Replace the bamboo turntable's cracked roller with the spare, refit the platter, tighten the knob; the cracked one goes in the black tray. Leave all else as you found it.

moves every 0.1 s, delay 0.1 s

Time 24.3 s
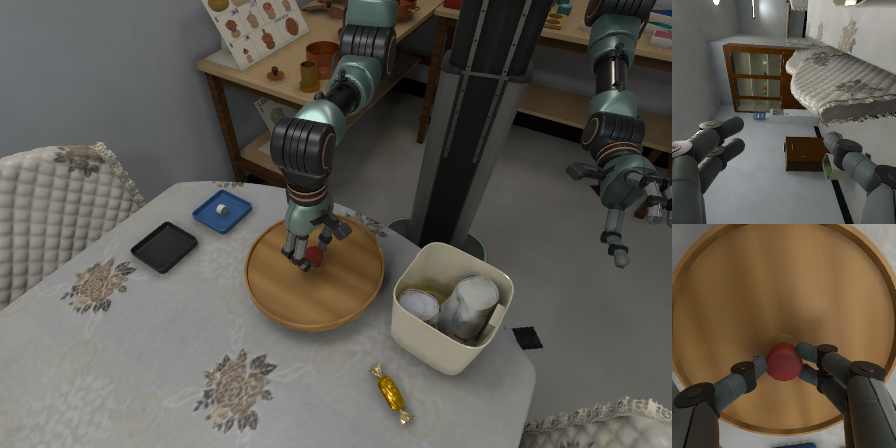C548 R489630350500600500452500412025t500477645i512519646m488519646e514574426 L604596331473504404501600504076t500547645i512454647m488454647e641564457

R499499501500443500500
R499499501500444500500
R499499501500444500500
R499499501500445500500
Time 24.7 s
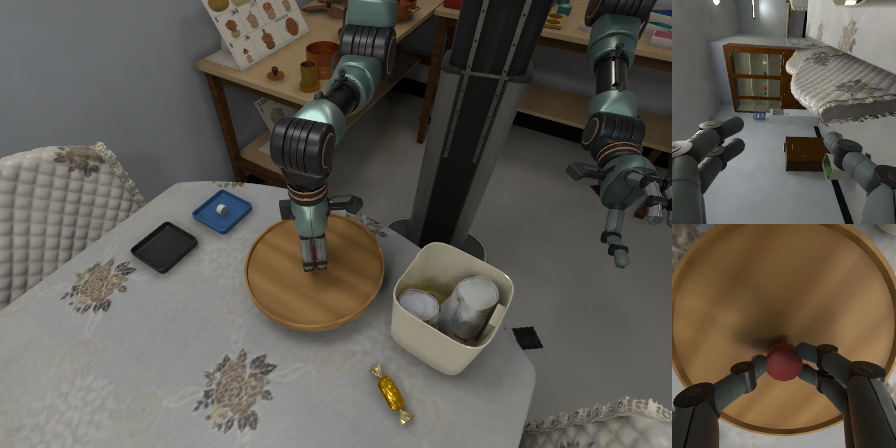C548 R489630350500600500532500405025t500477645i512519646m488519646e514574426 L604596331473504404501600504076t500547645i512454647m488454647e641564457

R499499501500443500500
R499499500500443500500
R499499500500444500500
R500499500499443500500
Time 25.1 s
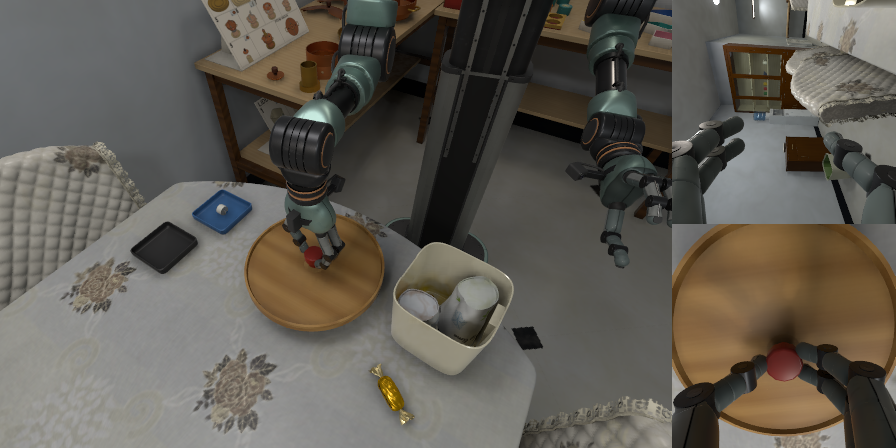C548 R489630350500600500592500460025t500477645i512519646m488520646e513574426 L604596331473504404501600504076t500547645i512454647m488454647e641564457

R500499500499443500500
R500499500500443501500
R500499500500443501500
R500500500500444500500
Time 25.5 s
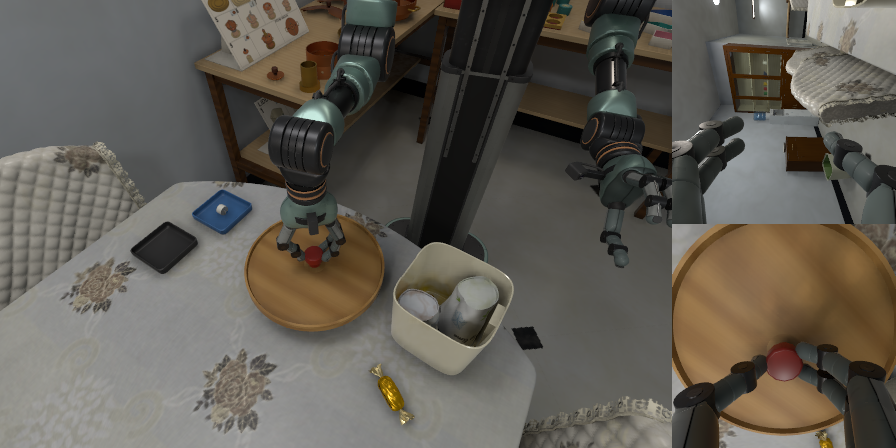C548 R489630350500600500591500542025t500477645i512519646m488520646e514574426 L604596331473504404501600504076t500547645i512454647m488454647e641564457

R500500500500448500500
R500499500500467500500
R500500500500488500500
hold
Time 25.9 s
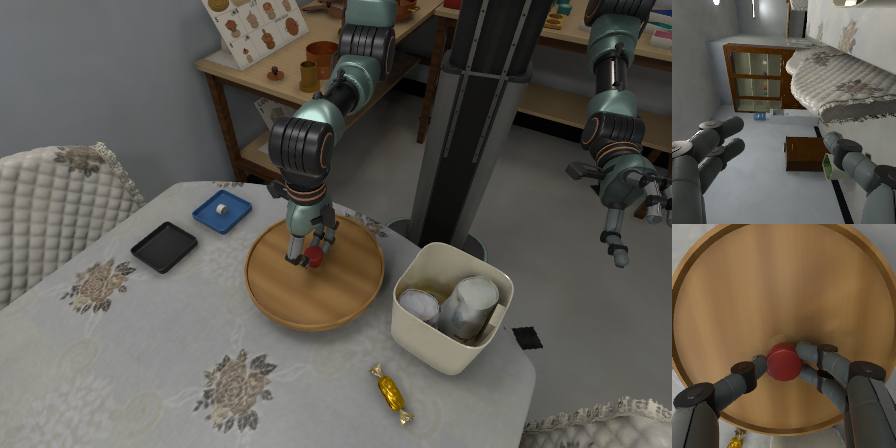C548 R489630350500600500551500586025t500477644i512519646m488520646e513574425 L604596331473504404501600504076t500547645i512454647m488454647e641564457

Ri500483494m500480492
Rt500517494i500487496m500485495
R501500501499501500500t500506499i500496499m500495499
R501500501499502500500t500499500i500501500m500501500
R500500501500506500500t500498500i500502500m500502500
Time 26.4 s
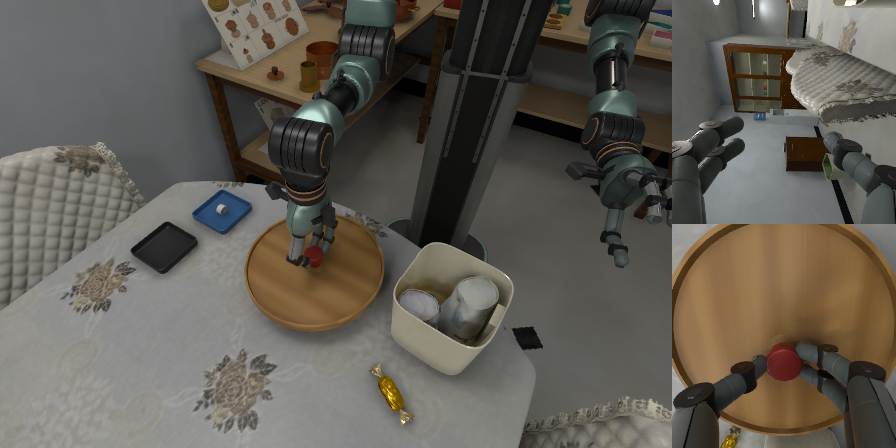C548 R489630350500600499551500586026t500476645i512520646m488520646e513574426 L604596331473504404501600504076t500547645i512454647m488454647e641564457

R501500501500512500500t500497500i500503500m500503500
R501499501500527500500
R501499501500541500500i500502500
R500499501500547500500i500503500m500503500
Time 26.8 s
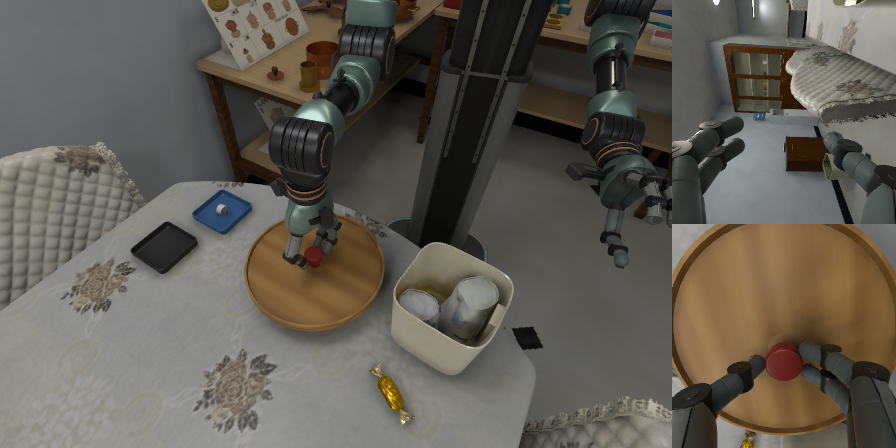C548 R489630350500600500574500567032t500474645i512523646m488523646e514574426 L604596331473504404501600504076t500547645i512454647m488454647e641564457

R500499501500549500500i500503500
R500499501500549500500t500499500i500503500
R500499501500550500500
R501499501500549500500m500501500
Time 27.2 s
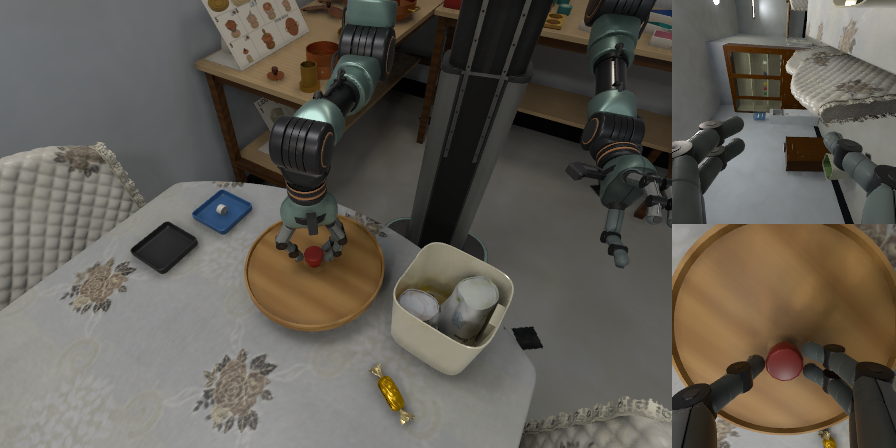C548 R489630350500600500600500501036t500473645i512526646m488526646e514574426 L604596331473504404501600504076t500547645i512454647m488454647e641564457

R501499501500548500500
R501499501500550499500
R500499501500550499500
R500499501500548500500
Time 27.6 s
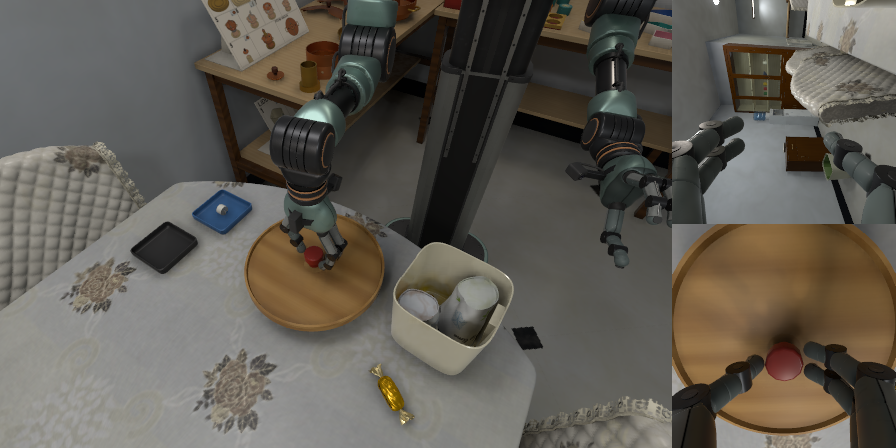C548 R489630350500600500575500434037t500472645i512526646m488527647e514574426 L604596331473504404501600504076t500547645i512454647m488454647e641564457

R500499501500545500500
R500499501500529500500
R500499501500511500500
hold
